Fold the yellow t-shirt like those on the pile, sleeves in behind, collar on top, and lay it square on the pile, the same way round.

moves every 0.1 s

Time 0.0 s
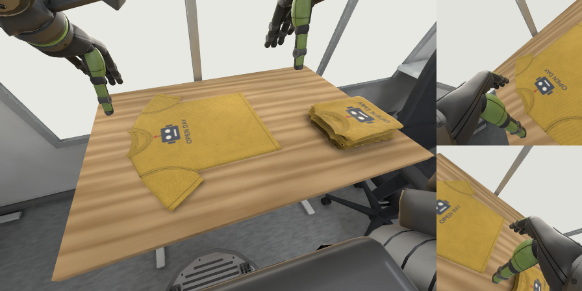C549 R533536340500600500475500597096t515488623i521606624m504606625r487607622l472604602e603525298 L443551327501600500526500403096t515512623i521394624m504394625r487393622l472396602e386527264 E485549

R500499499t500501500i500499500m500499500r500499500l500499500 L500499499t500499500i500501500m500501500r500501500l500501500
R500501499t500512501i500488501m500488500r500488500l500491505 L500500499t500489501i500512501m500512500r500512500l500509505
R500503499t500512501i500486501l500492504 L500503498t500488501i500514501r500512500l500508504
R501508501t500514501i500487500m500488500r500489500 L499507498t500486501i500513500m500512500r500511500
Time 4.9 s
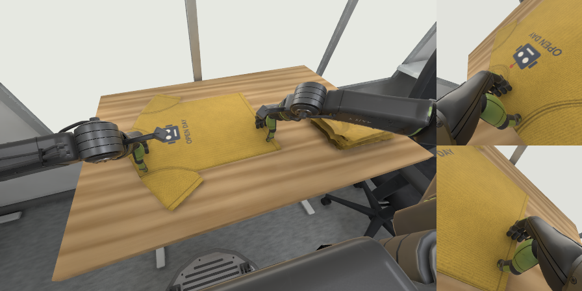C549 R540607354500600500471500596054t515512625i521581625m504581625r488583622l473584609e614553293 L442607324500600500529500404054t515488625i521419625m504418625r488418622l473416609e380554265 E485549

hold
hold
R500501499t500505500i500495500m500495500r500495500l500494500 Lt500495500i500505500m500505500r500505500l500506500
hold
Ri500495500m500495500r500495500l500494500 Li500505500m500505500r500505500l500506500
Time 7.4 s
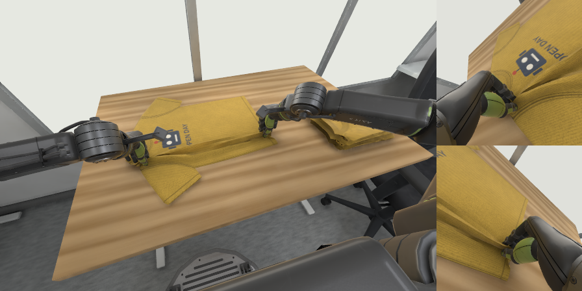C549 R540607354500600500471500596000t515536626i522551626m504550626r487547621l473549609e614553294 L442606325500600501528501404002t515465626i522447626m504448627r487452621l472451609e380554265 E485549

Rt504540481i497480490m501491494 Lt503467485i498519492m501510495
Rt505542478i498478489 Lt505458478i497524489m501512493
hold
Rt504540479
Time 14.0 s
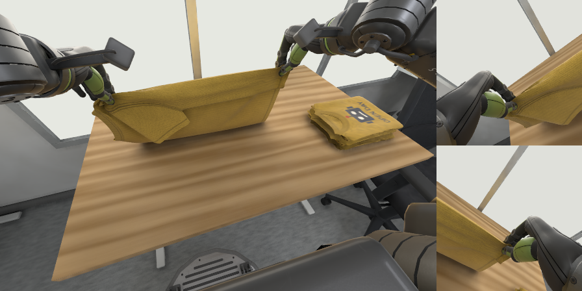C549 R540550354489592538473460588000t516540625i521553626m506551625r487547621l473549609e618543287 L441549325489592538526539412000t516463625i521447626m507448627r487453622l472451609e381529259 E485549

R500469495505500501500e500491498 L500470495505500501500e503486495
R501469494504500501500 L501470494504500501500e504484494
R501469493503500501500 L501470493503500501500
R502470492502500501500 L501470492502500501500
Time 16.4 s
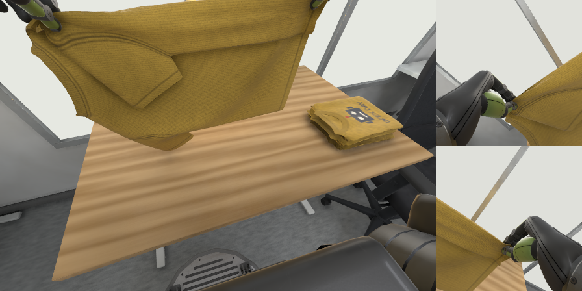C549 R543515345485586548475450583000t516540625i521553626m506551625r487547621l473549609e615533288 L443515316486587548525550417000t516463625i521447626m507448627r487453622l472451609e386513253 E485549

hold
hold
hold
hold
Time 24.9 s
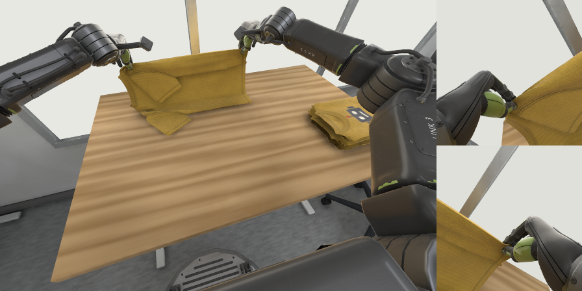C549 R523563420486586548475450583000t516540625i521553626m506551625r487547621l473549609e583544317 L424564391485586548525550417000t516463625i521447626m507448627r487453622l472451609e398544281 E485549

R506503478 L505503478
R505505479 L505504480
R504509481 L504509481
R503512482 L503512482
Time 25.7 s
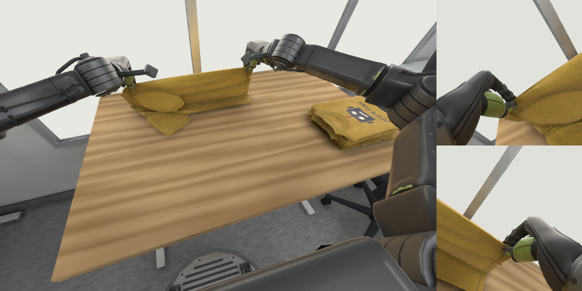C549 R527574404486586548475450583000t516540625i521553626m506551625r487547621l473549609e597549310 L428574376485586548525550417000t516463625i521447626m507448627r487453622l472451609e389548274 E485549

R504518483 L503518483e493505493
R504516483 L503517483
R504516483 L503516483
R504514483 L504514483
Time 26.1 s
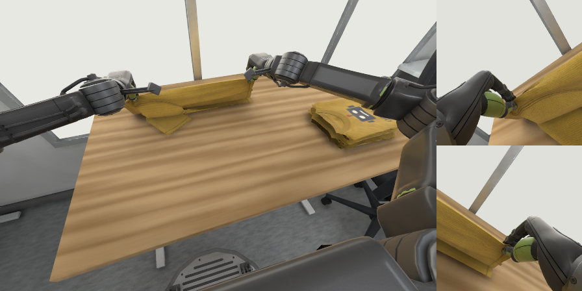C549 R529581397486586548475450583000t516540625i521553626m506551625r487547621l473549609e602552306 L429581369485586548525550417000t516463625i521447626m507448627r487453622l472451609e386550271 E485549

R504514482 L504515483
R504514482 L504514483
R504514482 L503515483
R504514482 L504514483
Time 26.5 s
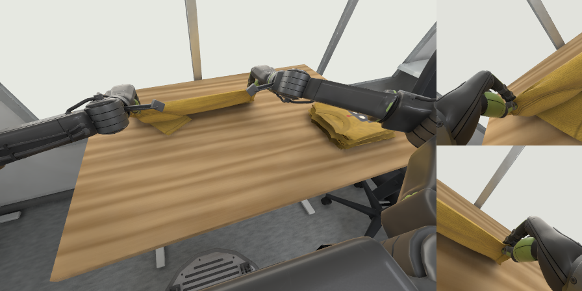C549 R531588390486586548475450583000t516540625i521553626m506551625r487547621l473549609e607556302 L431588362485586548525550417000t516463625i521447626m507448627r487453622l472451609e384554269 E485549

R504514483e507503492 L504514483
R504513484e506501493 L503513484
R503511486 L502512486
R503510488 L502510488
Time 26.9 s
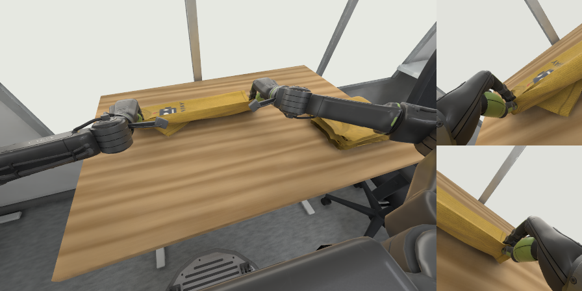C549 R533595383486586548475450583000t516540625i521553626m506551625r487547621l473549609e610558298 L433596356485586548525550417000t516463625i521447626m507448627r487453622l472451609e383558267 E485549

R502505492 L502505492
R501502494 L501503495
R500501497
hold
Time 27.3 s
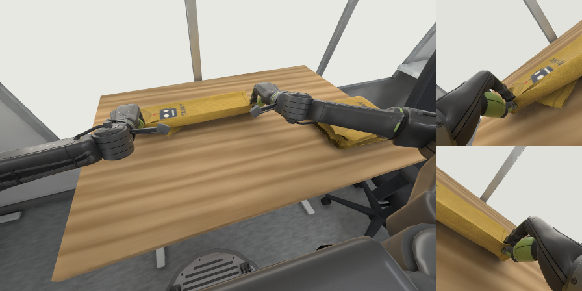C549 R533597381486586548475450583000t516540625i521553626m506551625r487547621l473549609e611559297 L434598354485586548525550417000t516463625i521447626m507448627r487453622l472451609e383560267 E485549

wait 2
R500498499
hold
R500498500
hold
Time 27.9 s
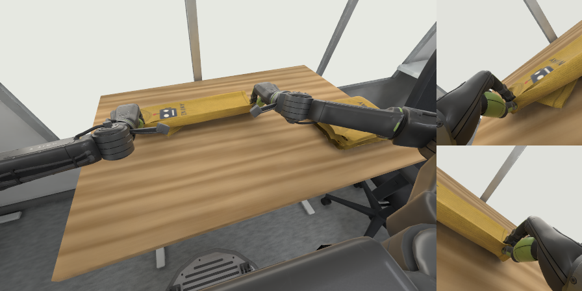C549 R533597382486586548475450583000t516540625i521553626m506551625r487547621l473549609e611559297 L434597354485587548525550417000t516463625i521447626m507448627r487453622l472451609e383559267 E485549

hold
hold
R500499498 L500499497
R500501496 L500500496501500500500
R501502494501500500500 L501502493
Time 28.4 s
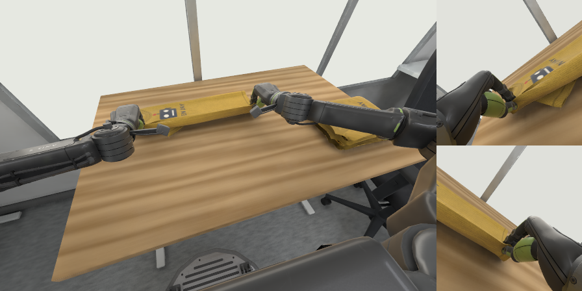C549 R533598381486586548475450583000t516540625i521553626m506551625r487547621l473549609e611559297 L434598353485586549525551417000t516463625i521447626m507448627r487453622l472451609e382560267 E485549

R500503493 L501503491501500500500
R495503492501499501500e501519496 L501503491502500500500
R494503492502499501500e502534492 L502504491
R502504492e502539487 L502504491501501500500
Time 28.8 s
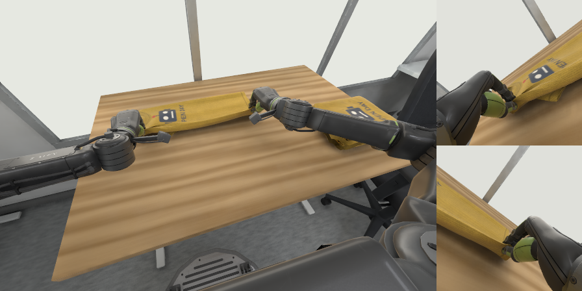C549 R532599378484585550475448581000t516540625i521553626m506551625r487547621l473549609e612566295 L435600349485585550524552418000t516463625i521447626m507448627r487453622l472451609e382562266 E485549

R498501492502499500500e497542488 L502503491502500500500
R492500492503498501500e490551488 L502503491502500501500
R498502493503500501500e486558482 L502503491502500501500
R511505493502502501500e485557474 L502503491502500500500
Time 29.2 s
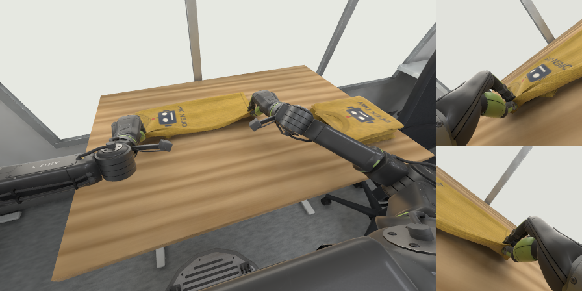C549 R532601375483584552474445580000t516540625i521553626m506551625r487547621l473549609e609587288 L436601346485584553524555420000t516463625i521447626m507448627r487453622l472451609e381563265 E485549

R512505493502502501500e481552473 L502503490503500500500
R508504493502502500500e480542478 L502503491
R504502495502501500500e485526486 L501502494501500501500
R501500497e492513493 L500501496501500501500
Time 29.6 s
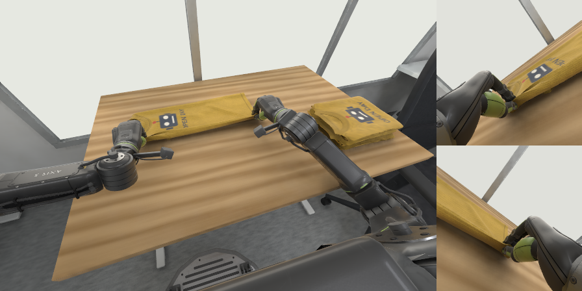C549 R535603373483582554476443579000t516540625i521553626m506551625r487547621l473549609e602605279 L436603343484582555523557421000t516463625i521447626m507448627r487453622l472451609e381565264 E485549

R500499498
hold
hold
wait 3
R500499497e496505497 L501499497
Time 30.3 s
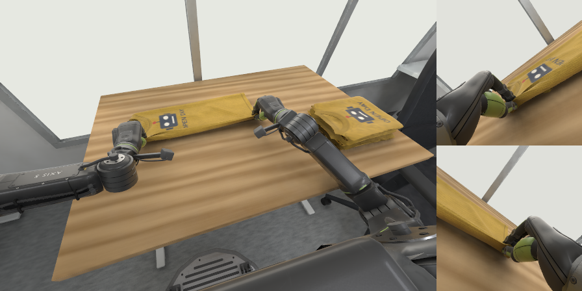C549 R535603373483582555476443579000t516540625i521553626m506551625r487547621l473549609e601606279 L436603343484582555523557421000t516463625i521447626m507448627r487453622l472451609e381565264 E485549

R501499496501501500500e493510494 L501499494
R501499495e492511493 L502499492
R501499495e492510494 L501499493500499500500
Re495506496 L501499496
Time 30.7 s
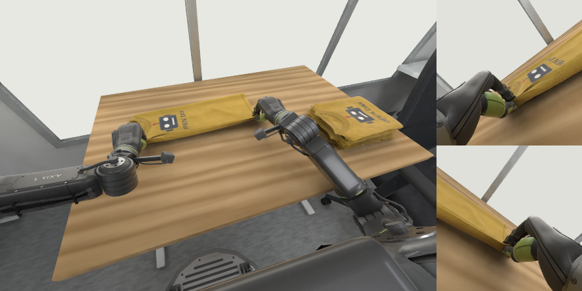C549 R536603371484582555477442578000t516540625i521553626m506551625r487547621l473549609e598611276 L437603341484582555524557422000t516463625i521447626m507448627r487453622l472451609e381566264 E485549

hold
L500499499
R500499499
hold
Rt504535481i498479490m499491495r500501501l499501500 Lt503463481i498522489m498512493r500499500l500499500
Rt502518491i499492496m499501498r499509501l497508501 Lt501479491i499509496m497502496r499492501l498494501
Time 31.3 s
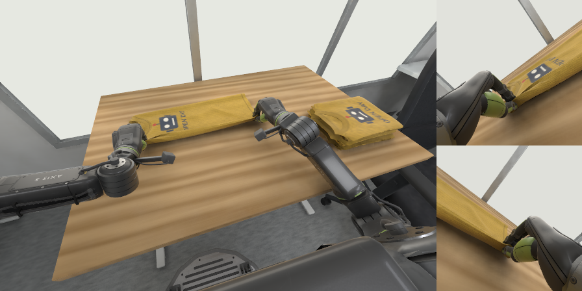C549 R536603371484582555477442578000t515540625i521553626m505551625r487547622l473549609e597611276 L437603340484582555524557422000t516462625i521446627m507447627r487453622l472450609e381566264 E485549

Rt500496498i500508499m499511500r499516501l498514501 Lt499503498i500493499m498490499r499484501l499485501
Rt500485500i500515500m500516501r500518500l501519500 Lt499513500i500487499m498486500r500482500l500483500
Rt500483500i500516499m500516500l503509499 Lt499516500i500485499m499486500
Rt500488501i500509500m500508500r501507499l501507499 Li500490499m499493499r501493499l501493499
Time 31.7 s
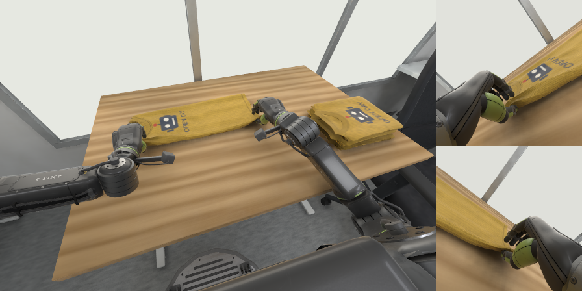C549 R536603371484582555477442578023t515528624i521567626m504566625r487566622l472567609e597611276 L437603340484582555524557422023t515472624i521434626m504433626r487434622l471433610e381566264 E485549

Rt500496500i500502500l500504500 Lt500504500i500497500l501496500
Ri500499500 Lt500499500i500501500
Rt500501500m500499500 Lt500499500
Lt500499500m500500501
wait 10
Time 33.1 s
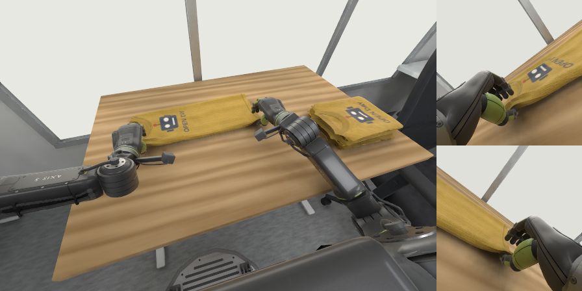C549 R536603371484582555477442578028t515525624i521568625m504568625r488569621l472571609e597611276 L437603340484582555524557422028t515475624i521431625m504431626r488431621l472429610e381566264 E485549

R500497497t500489500i500511500m500511500r500511500l500511500 L501498497t500511500i500489500m500489500r500489500l500489500
R501495494t500487500i500513500m500514500r500512500l500514500 L501496494t500513500i500487500m500487500r500488500l500487500
R503492490499500500500r500511500 L502493490499500499500t500511500r500489500l500489499
R505489487498500499500 L502489486498500499500
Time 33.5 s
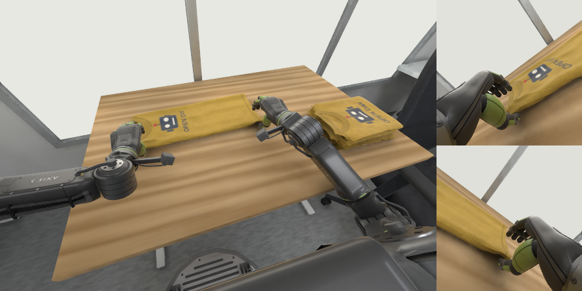C549 R537601368484582554477443579053t515513624i521581625m504581625r488581621l472584610e599610275 L438601337484583554524556421053t515487624i521419625m504419626r488419621l472416609e381566263 E485549

R506485484497499499500r500502500 L502485484497501499500e495488496
R507481483496499499500 L501481483496502499500e494484494
R507478485494498498500 L500478484495504499500e491483489
R507475487493497498500 L499476486493506499500e490480486
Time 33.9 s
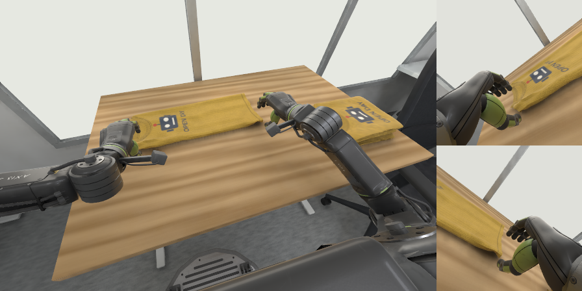C549 R540593361485586548474449582054t515512624i521581625m504582625r488582621l472585610e605604276 L438593330488586549521551416054t515488624i521419625m504418626r488418621l472415609e378560260 E485549

R508473487493497498500 L497474487492507499500
R509473488493497497500 L496473488493507499500
R508471491493496497500e509475514 L495472490493507498500
R508471493493497498500e505477515 L494472492493506498500
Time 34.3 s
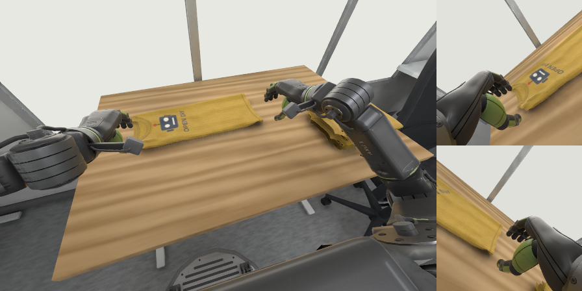C549 R543581357486591538467459585054t515512624i521581625m504582625r488582621l472585610e610593282 L437582326494591540513540409054t515488624i521419625m504418626r488418621l472415609e373551252 E485549

R507475495494497498500e503480514 L494475495494505499500
R505480497496498498500e502484512 L495479497495504499500
R503485499497499499500 L496485498497503499500
R502490500498499500500 L497491499499502500500
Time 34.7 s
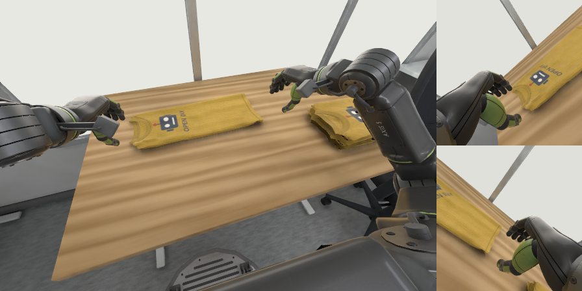C549 R546573355487594532464465587054t515512624i521581625m504582625r488582621l472585610e611585287 L435574324497594535508535407054t515488624i521419625m504418626r488418621l472415609e371545247 E485549

R501495500 L498495499499501500500
hold
hold
L500500500
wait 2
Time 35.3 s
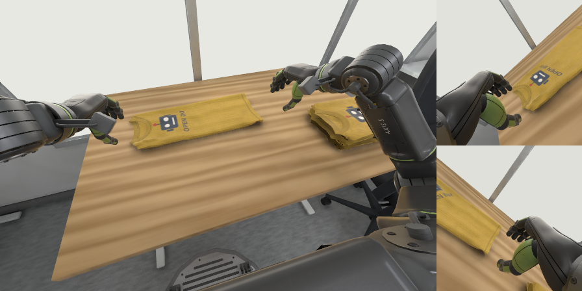C549 R546573355487594532464466587054t515512624i521581625m504582625r488582621l472585610e611584288 L435573324498594534507534406054t515488624i521419625m504418626r488418621l472415609e371545246 E485549

R499500500
L500500499
hold
L499500500
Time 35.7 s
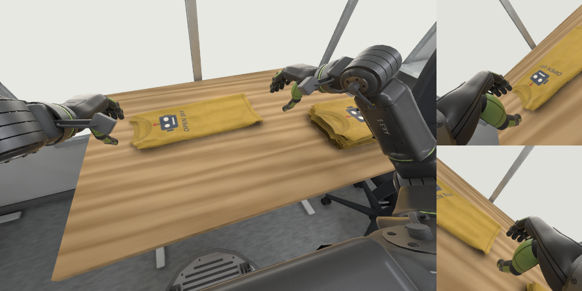C549 R546573355487594532464466587054t515512624i521581625m504582625r488582621l472585610e611585288 L435573324498594534507534406054t515488624i521419625m504418626r488418621l472415609e371545246 E485549

hold
hold
L500499499 E492500
E468499
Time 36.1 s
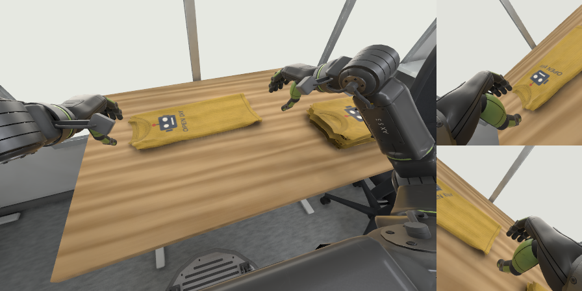C549 R543573356486594531463466586054t515512624i521581625m504582625r488582621l472585610e610585290 L433573323497594534509534406054t515488624i521419625m504418626r488418621l472415609e371545244 E484549

E435498
E404497
E386497
E386497
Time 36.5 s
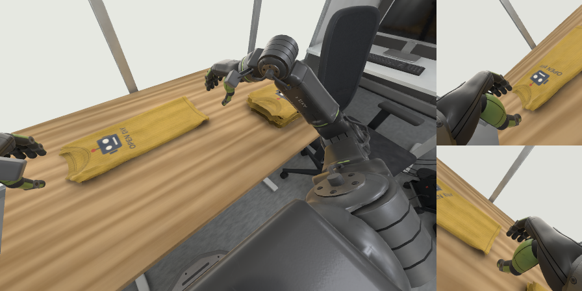C549 R490573363475594523432466565054t515512624i521581625m504582625r488582621l472585610e577585328 L401574290484594530545534417054t515488624i521419625m504418626r488418621l472415609e374545193 E461549

E404497
E436498
hold
hold
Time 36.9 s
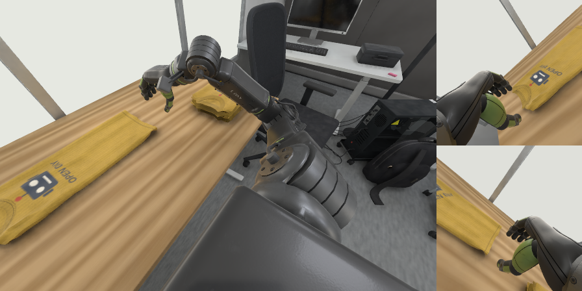C548 R453574355469594516417466544054t515512624i521581625m504582625r488582621l472585610e546585345 L388574260477594524566534433054t515488624i521419625m504418626r488418621l472415609e389545160 E445548

hold
hold
hold
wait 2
R500496499e500496500 L500496499e500495499
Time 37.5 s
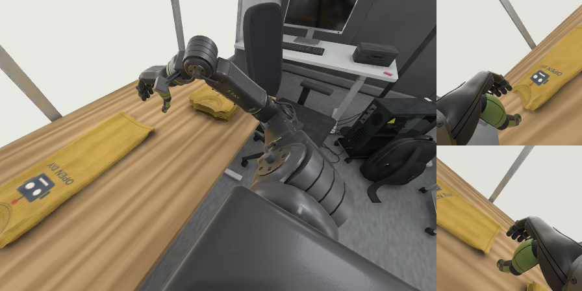C548 R452574355469594515416466543054t515512624i521581625m504582625r488582621l472585610e545585346 L388574259476594524566534433054t515488624i521419625m504418626r488418621l472415609e389546159 E445548

R500489499e500489500 L500489499e500488499
R501481499e500482500 L500481499e500482500
R501475500e498478501 L500476499e500479500
R500474500e497477502 L501474499e500478500
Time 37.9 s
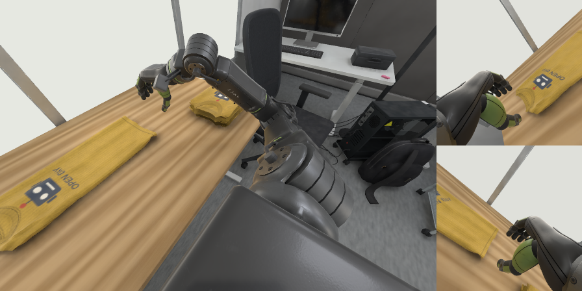C548 R452572355469594516416466543054t515512624i521581625m504582625r488582621l472585610e545586346 L388573259476594524566534433054t515488624i521419625m504418626r488418621l472415609e389546159 E445548

R500478499e498479501 L501477500e500480500
R500481499e500482500 L500481500e500482500
R500482499e500483499 L500483499e500483500
R500481499e500481499 L500481499e500482499
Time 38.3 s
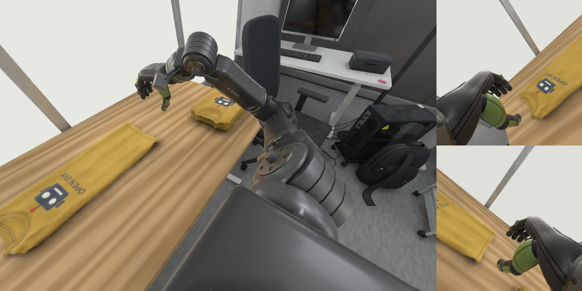C548 R452572355469594515416466543054t515512624i521581625m504582625r488582621l472585610e545585346 L388572259476594524566534433054t515488624i521419625m504418626r488418621l472415609e389546159 E445548

R501480499e501480500 L500480499e500480499
R501483499e502483499 L500484499e500482499
R501490499e502489498 L501491499e500488499
R500497499e501496498
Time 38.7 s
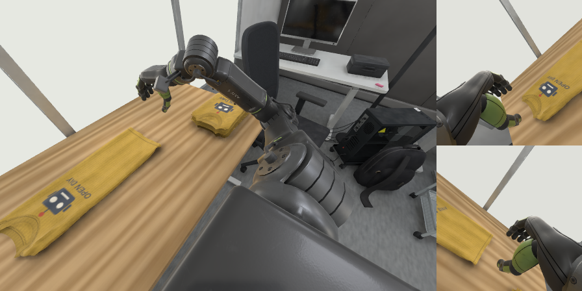C548 R452574355469594515416466543054t515512624i521581625m504582625r488582621l472585610e545585346 L388574259476594524566534433054t515488624i521419625m504418626r488418621l472415609e389545159 E445548

hold
hold
hold
hold
B500495497
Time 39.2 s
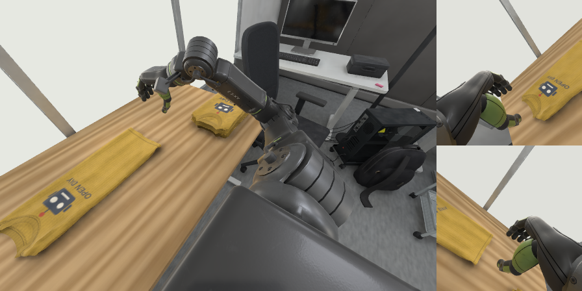C548 R452574355469594515416466543054t515512624i521581625m504582625r488582621l472585610e545585345 L388574259476594524566534433054t515488624i521419625m504418626r488418621l472415609e389545159 E445548

B501483491
B502469483
L504498505 B502457476
B502450472
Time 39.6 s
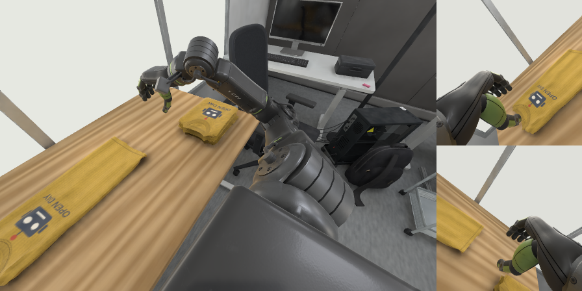C548 R452574356470594516416466543054t515512624i521581625m504582625r488582621l472585610e547585347 L388574260477594525566534433054t515488624i521419625m504418626r488418621l472415609e390545161 E445548

B502447471
B502450472
B501458476
B501470483
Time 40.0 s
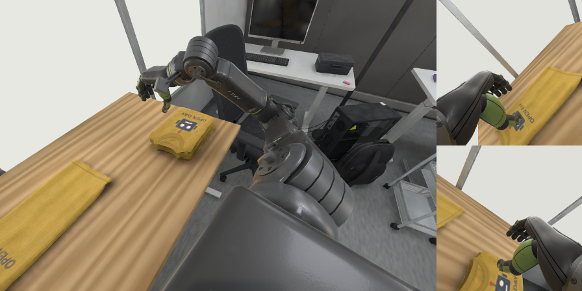C548 R452574354469594515417466543054t515512624i521581625m504582625r488582621l472585610e543585343 L388574259476594524566534433054t515488624i521419625m504418626r488418621l472415609e388545155 E445548

B501484491
hold
hold
hold
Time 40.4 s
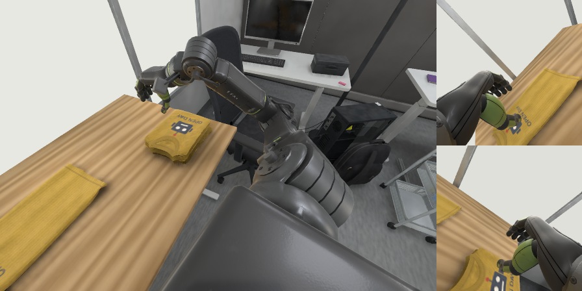C548 R451574354469594516416466543054t515512624i521581625m504582625r488582621l472585610e545585345 L387574259476594524567534433054t515488624i521419625m504418626r488418621l472415609e390545157 E445548

hold
hold
hold
hold
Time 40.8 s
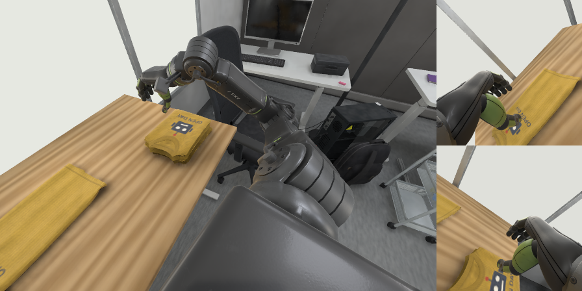C548 R452574355469594515416466543054t515512624i521581625m504582625r488582621l472585610e545585345 L388574259476594524566534433054t515488624i521419625m504418626r488418621l472415609e389545158 E445548

hold
hold
E507500
E529499
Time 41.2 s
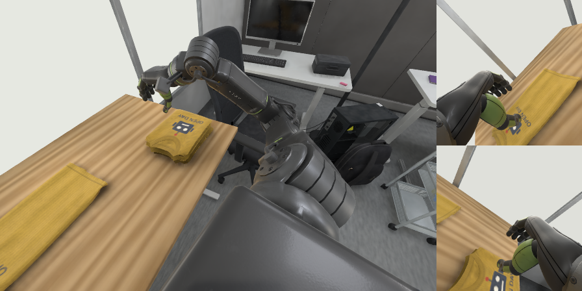C548 R454574356470594516417466544054t515512624i521581625m504582625r488582621l472585610e547585345 L388574261477594525565534432054t515488624i521419625m504418626r488418621l472415609e388545160 E446548

E560497
E594495
E621494
E638493
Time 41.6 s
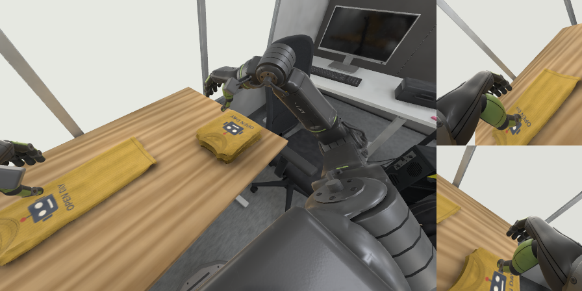C547 R508574363478594527441466573054t515512624i521581625m504582625r488582621l472585610e590586316 L411574302488594532533534412054t515488624i521419625m504418626r488418621l472415609e371545209 E469547

E643493
E635494
E614495
E583496
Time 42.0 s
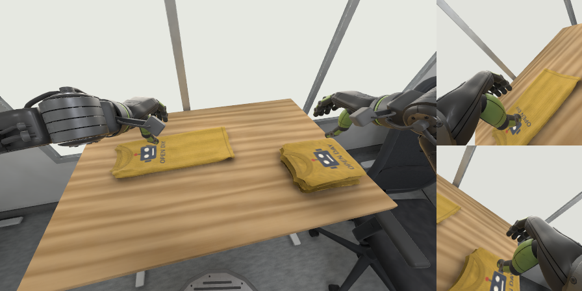C545 R579575337496594534490466593054t515512624i521581625m504582625r488582621l472585610e623586254 L465575337507594533481534408054t515488624i521419625m504418626r488418621l472415609e381546280 E501545

hold
hold
hold
hold
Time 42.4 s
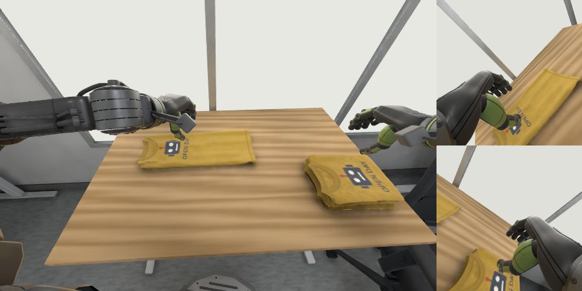C545 R591575327500594534500466594054t515512624i521581625m504582625r488582621l472585610e625587239 L477575341511594532471534410054t515488624i521419625m504418626r488418621l472415609e388546293 E508545

hold
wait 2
L499499502500501500500t500503500i500497500m500497500r500498500l501498500
L499499505500503501500
L498500510500505501500r500498500
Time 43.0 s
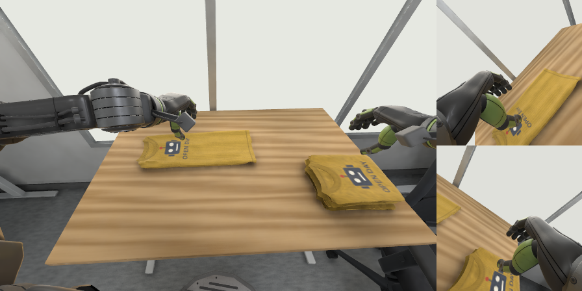C545 R591575327500594534500466594054t515512624i521581625m504582625r488582621l472585610e625587239 L477575342511594532469534411059t515490624i521416625m504416626r488416621l473413609e388546293 E508545

L497501515500507502500
L496502521499510503500
L496503524499512503500
L497505526500513503500
